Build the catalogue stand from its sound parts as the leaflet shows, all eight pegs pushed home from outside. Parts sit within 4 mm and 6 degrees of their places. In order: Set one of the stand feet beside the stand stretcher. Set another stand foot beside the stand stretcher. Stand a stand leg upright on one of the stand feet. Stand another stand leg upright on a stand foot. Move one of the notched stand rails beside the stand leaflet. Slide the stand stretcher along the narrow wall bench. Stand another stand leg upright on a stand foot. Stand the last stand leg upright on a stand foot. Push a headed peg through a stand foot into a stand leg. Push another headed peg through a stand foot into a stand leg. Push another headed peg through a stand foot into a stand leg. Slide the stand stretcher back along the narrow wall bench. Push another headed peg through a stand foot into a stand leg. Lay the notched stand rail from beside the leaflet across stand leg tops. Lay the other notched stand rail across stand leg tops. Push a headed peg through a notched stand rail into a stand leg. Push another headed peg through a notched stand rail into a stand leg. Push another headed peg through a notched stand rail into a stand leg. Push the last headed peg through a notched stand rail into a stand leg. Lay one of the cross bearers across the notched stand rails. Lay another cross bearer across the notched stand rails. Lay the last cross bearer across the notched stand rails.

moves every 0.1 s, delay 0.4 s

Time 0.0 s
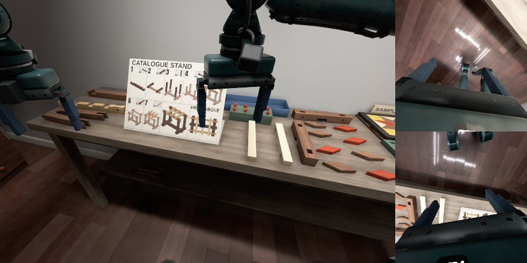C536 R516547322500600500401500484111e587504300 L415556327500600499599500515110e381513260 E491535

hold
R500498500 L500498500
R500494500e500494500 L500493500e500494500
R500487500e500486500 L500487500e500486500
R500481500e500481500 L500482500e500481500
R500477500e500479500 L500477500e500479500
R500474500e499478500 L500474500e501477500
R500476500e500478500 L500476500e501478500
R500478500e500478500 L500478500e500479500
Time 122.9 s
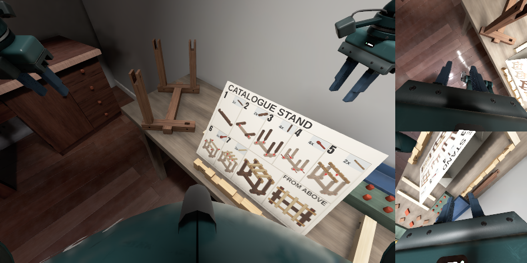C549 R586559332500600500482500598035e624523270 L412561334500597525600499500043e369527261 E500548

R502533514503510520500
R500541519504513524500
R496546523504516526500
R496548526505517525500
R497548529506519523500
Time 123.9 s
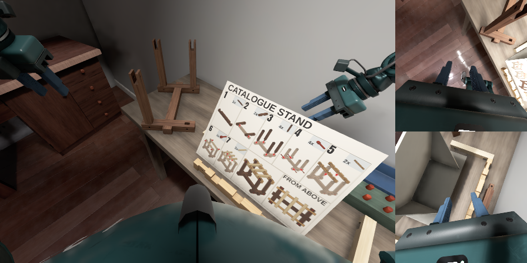C549 R585589347448584519520490597046e628538263 L412561334501597525600499500043e369527261 E500548

R511530542502518499500
R511526534501513498500
R509521524501508497500
R505515513501505498500
R501509506
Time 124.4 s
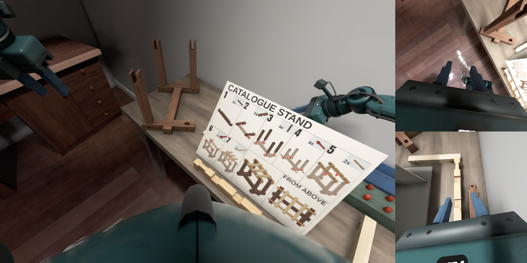C549 R587611369449572547558490580046e623546273 L412561334500597525600500500043e369527261 E500548

R500504502
hold
hold
hold
hold
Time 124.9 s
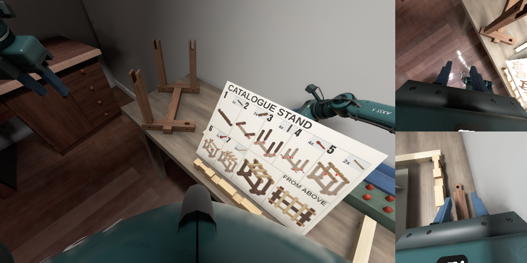C549 R591622380458573554569487571046e617552281 L412561334500597525600500500043e369527261 E500548

Re499493504
hold
R500500500500500499500e498488505
R501501499e497486507
R501499500e496485508
Re496488507
Re496490506
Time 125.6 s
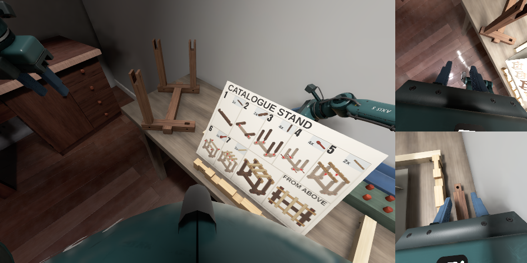C549 R591621380458572554569487571046e617550282 L412561334500597525600499500043e369527261 E500548

R501500500e495489506
Re495490506
hold
hold
hold
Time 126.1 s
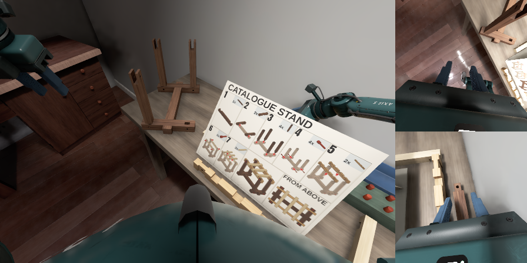C549 R591621380458573554569487571046e615543285 L412560334500597525600499500043e369527261 E500548

hold
hold
R499505500
R499510500
R498516500
R498519500
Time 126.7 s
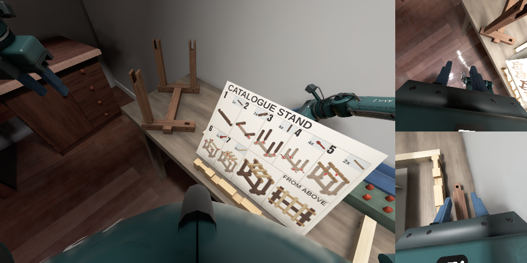C549 R591621380458573554569487571046e613541287 L412561334500597525600499500043e369527261 E500548

R498520500
R500517500
R500513500
R500508500
R500504500
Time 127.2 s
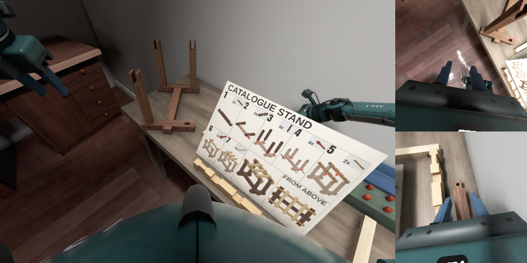C549 R590628380458573554569487571046e612546288 L412561334500597525600499500043e369527261 E500548

hold
hold
hold
R500500500500500500460
R500500500500500500460
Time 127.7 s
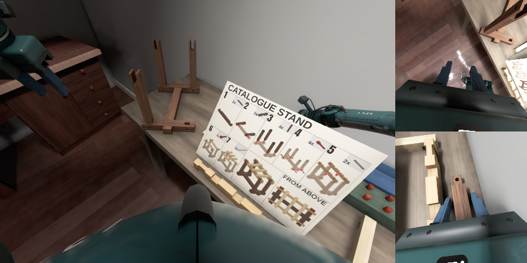C549 R590634380458573554569487571046e610551289 L412561334500597525600499500043e369527261 E500548

R500500500500500500460
R500500500500500500463
hold
hold
R500498500
R500495500
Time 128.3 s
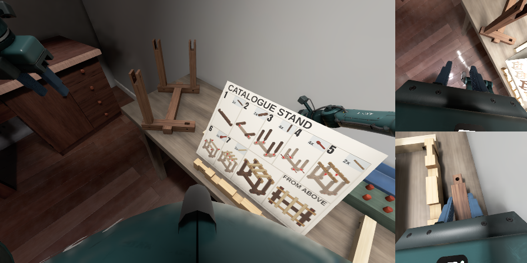C549 R590634380458573554569487571032e611551289 L412561334501597525600499500043e369527261 E500548

R500487500
R499479500499499500500
R494469498498499501500e509482494
R487463495497498503500
R480458491495496506500
R474455488494495508500e509480490
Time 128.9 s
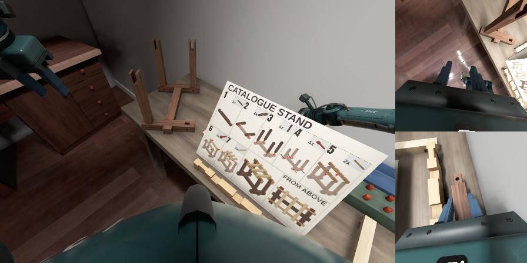C549 R590630380458573554569487571032e611549288 L412561334500597525600500500043e369527261 E500548

R472454487493495508500e508482489
R474452486493495507500e506481491
R476450486494495507500e506481489
R478450486495496506500e506484489
R480448487496496505500e505484489
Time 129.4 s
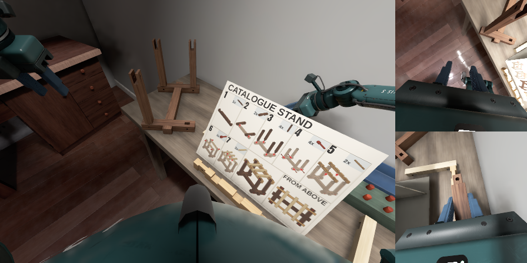C549 R580608376448572546565499576032e616537284 L412560334500597525600499500043e369527261 E500548

R483448486499495502500e504482489
R483448486503493498500
R482448485507491495500
R479450484510490491500
R476454483514490486500
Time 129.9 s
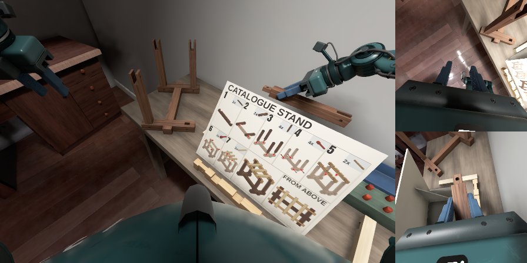C549 R569584369439571535559512580032e620528278 L412561334500597525600500500043e369527261 E500548

R472460483516490483500
R467469484517489480500
R462479486517489478500
R458489489517488476500
R456500493515486476500
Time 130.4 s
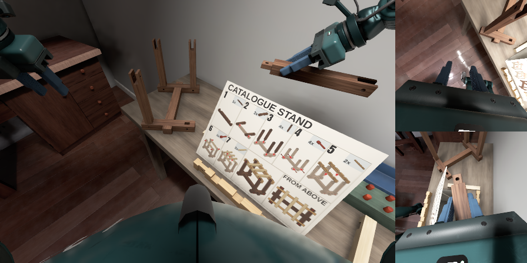C549 R558555359445574539544486589032e621516271 L412560334500597525600500500043e369527261 E500548

R454509497514485476500
R454516500512484476500
R454521503511483476500
R455526506509482477500
R458530509508481477500
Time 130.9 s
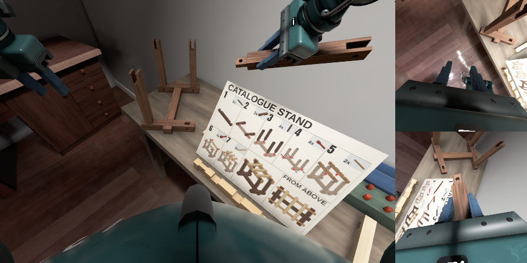C549 R538548353466578552513449585032e612501273 L412560334500597525600500500043e369527261 E500548

R461533512507480478500
R463535514506480478500
R466538516505481479500e447511524
R469540518504480479500e453522524
R473543520504480479500e462534525
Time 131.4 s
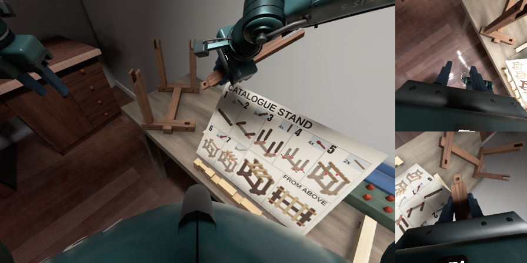C549 R511562356484579560456440567032e586492289 L412560334500597525600500500043e369527261 E500548

R478545522504481480500e468542523
R482547524503481481500e473546520
R486547526503482482500e480551517
R491543523503484485500e483548513
R496537518502488488500e489542508
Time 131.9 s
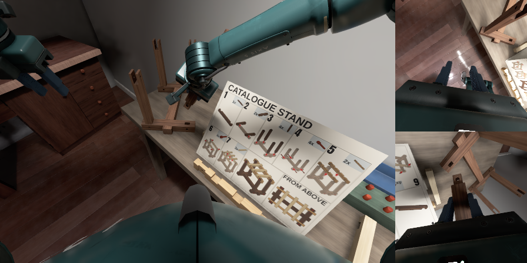C549 R493585365492579561416462538032e560502303 L412561334500597525600500500043e369527261 E500548

R500528513501493492500
R502520507500497496500
R502512504
R501506502
R501503500
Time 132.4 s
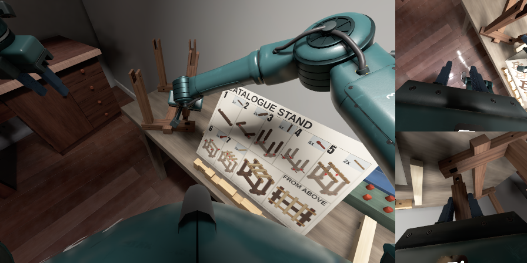C549 R487606376496578563402486511032e548527311 L412561334500597525600500500043e369527261 E500548

R501501500501500500500
R501500500
hold
hold
hold
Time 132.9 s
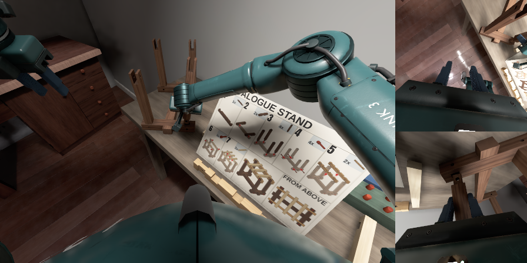C549 R487612378497578563401489508032e546533311 L412561334500597525600499500043e369527261 E500548

R501502501
R501504502499500500500
R500505502
R500504501e502508501
R501502501e506509501
R503501501e505506501
R502501502e504503500
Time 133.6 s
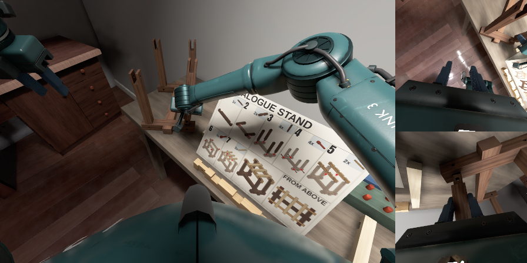C549 R488614378497578563401489508032e546534311 L412560334500597525600499500043e369527261 E500548

R502500502501500499500
R501501499504500496500
R498502496508500493500
R497504495510500492500e488507499
R496504496509500493500e491512499 Le500501500
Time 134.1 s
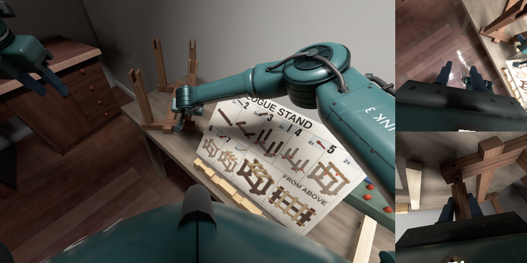C549 R488615379496578562401489508032e548537312 L412561334500597525600500500043e369527261 E500548

R497506497506500496500e494512499
R498508498502500498500
R498510498
R498511498
R498509498
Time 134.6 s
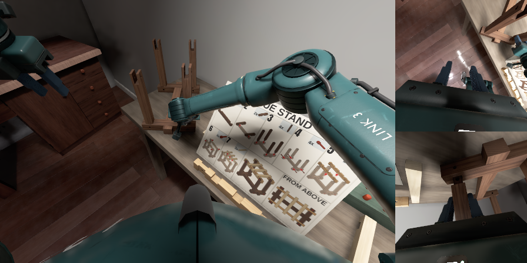C549 R487616378503570571400497508032e544540311 L412561334501597525600499500043e370527261 E500548

R499505499
R499503500
hold
hold
hold
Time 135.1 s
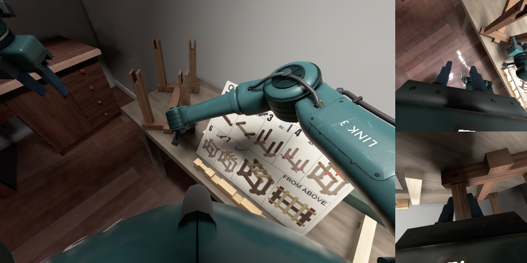C549 R486621377506568573400500508032e542544311 L412560334500597525600500500043e369527261 E500548

R499502500499500501511
hold
R500501500500500500500
hold
R500498499
R500496497
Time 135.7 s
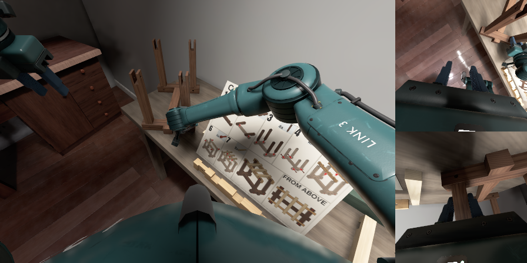C549 R486622377505568573400500508036e541544311 L412560334500597525600500500043e369527261 E500548

R500493492
R500488486
R501480480498501502500
R504473476496504504500
R508467474493507506500
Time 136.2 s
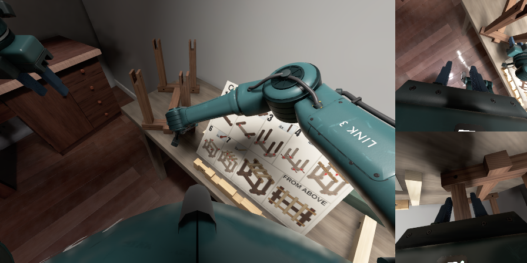C549 R486621376505568573400500508043e542544311 L412560334501597525600499500043e369527261 E500548

R513462473490511509500
R518458473488514512500
R520456474486516513500
R521457475484519512500
R522456475483522511500
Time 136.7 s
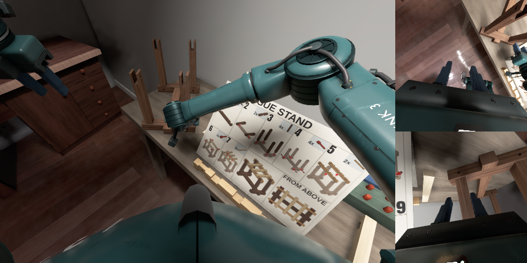C549 R488609365505572569401495513043e549533312 L412560334501597525600499500043e369527261 E500548

R523458476483524510500
R523460477483526509500
R523464480484528507500
R524467483486530505500
R524473486488530503500
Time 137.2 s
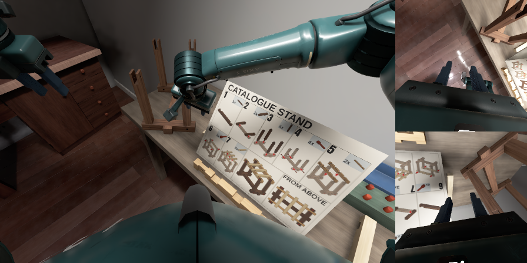C549 R498586351506588547413481546043e567519309 L412560334501597525600499500043e369527261 E500548

R524477488490530502500
R525481490492531500500
R525485492495531499500e510489492
R527488494498532498500
R529491495500533497500
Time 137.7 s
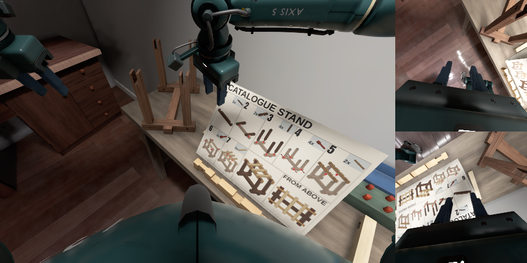C549 R512567341511598517450490586043e576512305 L412560334501597525600499500043e369527261 E500548

R531493496501534497500
R532495497503533498500
R533497498504533498500
R534498499505533499500
R535498500504532500500
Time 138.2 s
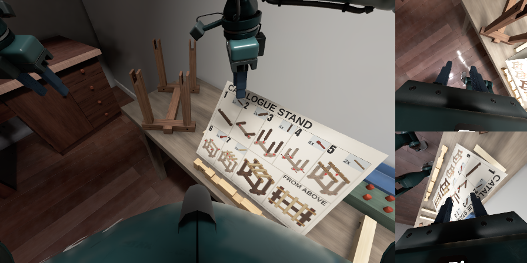C549 R526559336517598501508497600043e583508300 L412560334501597525600499500043e369527261 E500548

R536498500503532502500e525499483
R537498500502532503500
R538498499501532504500
R538500498499532504500
R539501496497533504500
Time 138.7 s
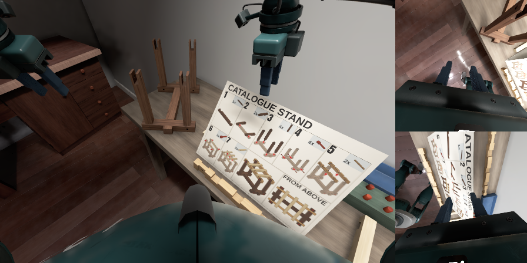C549 R544557336518598497565490576043e595507293 L412560334501597525600499500043e369527261 E500548

R539502494495532504500
R539503493494532504500
R536504492493530503500
R530503492493526502500
R523503494494520500500e508503489
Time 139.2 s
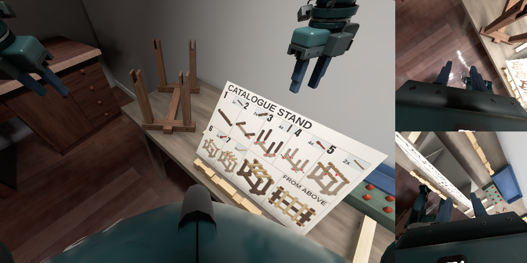C549 R565557335507599489597496524043e609510283 L412561334501597525600499500043e369527261 E500548

R516502495496513500500
R509501497498507500500
hold
hold
hold
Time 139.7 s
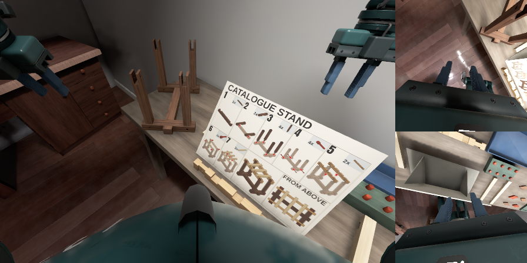C549 R583559331493597477596501473043e618515275 L412561334500597525600499500043e369527261 E500548

hold
B500500499
B497497493
B492491481
B486484468
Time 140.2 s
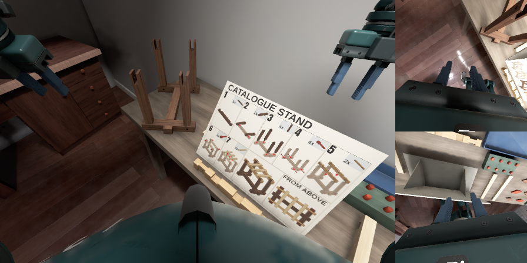C549 R585559330491597476594500467043e619515274 L412560334501597525600499500043e369527261 E500548

B481478456
B477474446
B474471438
B471469434
B470468431
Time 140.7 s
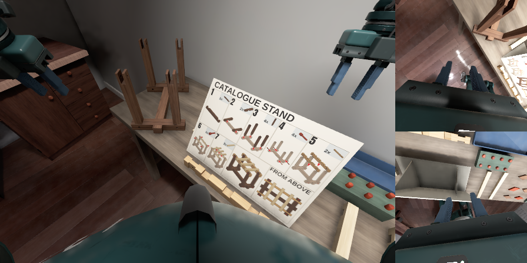C549 R585559330492597476594500467043e617515277 L412561334501597525600499500043e368527259 E500548

B470468432
B473470437
B475473443
B480478452
B485483463
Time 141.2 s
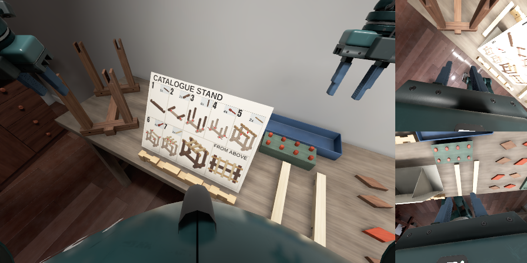C549 R585559330491597476594500467043e619515274 L412561334500597525600500500043e369527261 E500548

B490488475
B495494489
hold
hold
hold
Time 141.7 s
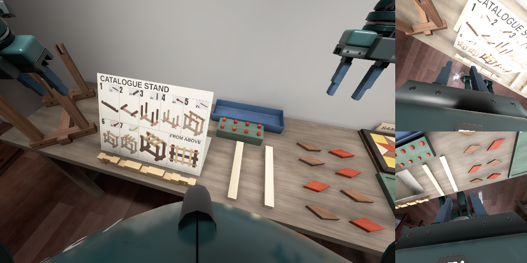C549 R585559330491597476594501467043e617515276 L411560334500597525600500500043e368527260 E500548

hold
hold
hold
hold
L506501500501500500484
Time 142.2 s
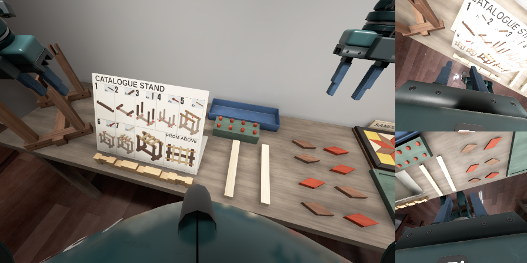C549 R585559330491597476594500467043e619515274 L412560334501597525600499500043e369527261 E500548

L515503499501501501500
L527505498502502501500
L537507498504502501500
L547509496505503501500
L552510495505503501500
L555511494505503501500e518489529
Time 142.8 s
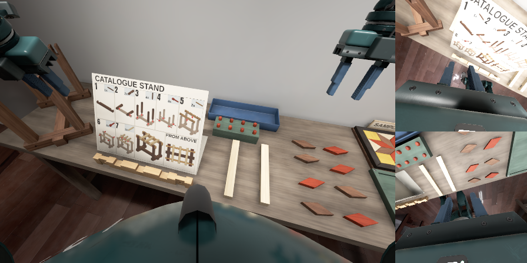C549 R585559330491597476594500467043e619515274 L415561334500597526600500499028e370527262 E500548

L555512494505503501500e523487532
L555512495505502501500e529488536
L556512496505502501500e535490539
L557513497505502501500e542491540
L557513498504501501500e548493539
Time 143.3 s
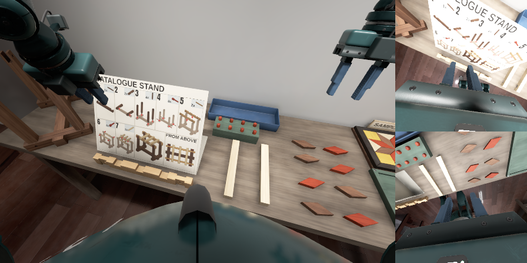C549 R585559330491597476594500467043e619515274 L440566331499594534600503495027e376523274 E500548

L556514500504501501500e552496536
L556515501504501501500e555498532
L555515503504501501500e557502527
L554516506505501501500e557506522
L552517509505502500500e554509516
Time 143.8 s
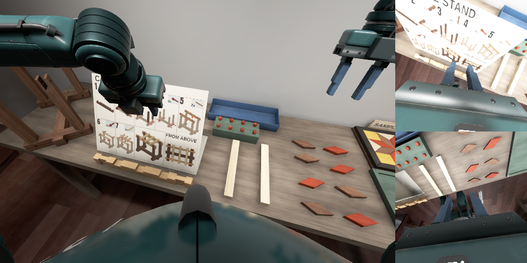C549 R585559330491597476594500467043e619515274 L471573329498591542599506492027e397518295 E500548

L551518512505502499500e551510511
L550520518505503499500e547514508
L548523523506504499500e543517505
L543525529507505497500e537519502
L538528534507506496500
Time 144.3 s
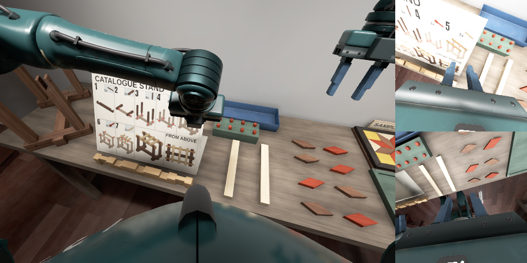C549 R585559330491597476594500467043e618515274 L498581331496587549599509491027e428519309 E500548

L530531538507506496500
L523532541507506495500
L515534542507507495500
L508534540507506495500e505527499
L503531532505505496500e501522498
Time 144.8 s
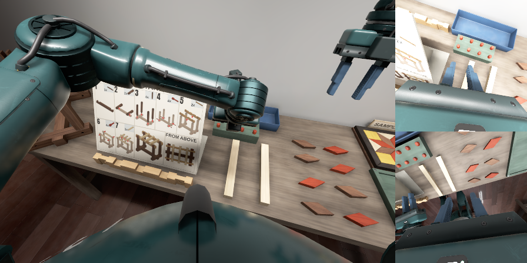C549 R585559330491597476594500467043e618515274 L524593342503581558599507485027e451529311 E500548

L499525523503504497500e501519499
L498517513502502498500
L498510506
L498504503
hold
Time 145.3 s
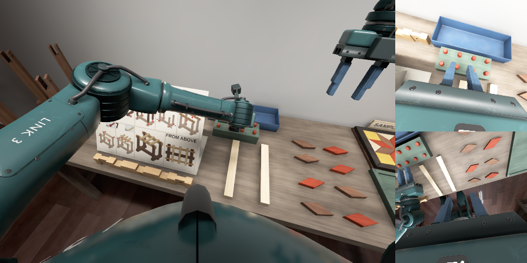C549 R585559330491597476594500467043e619515274 L535612362516573566597501476027e458544310 E500548

hold
hold
L500500500
hold
L500501500
